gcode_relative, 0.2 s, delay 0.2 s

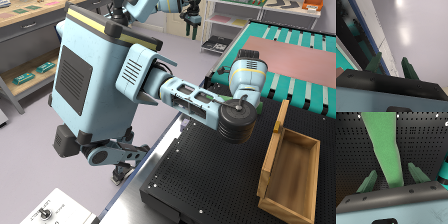R 369 -452 29, 1 0 -100, 88 48 1, 87. L 622 26 110, 0 1 -100, 27 96 2, 56. Base. Camera -303 -719 594, 51 51 -69, 72 -70 1

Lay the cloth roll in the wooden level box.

T1 G91 G1 X0.0 Y0.0 Z0.0 A-0.1 B-0.1 C-0.1 S47.3
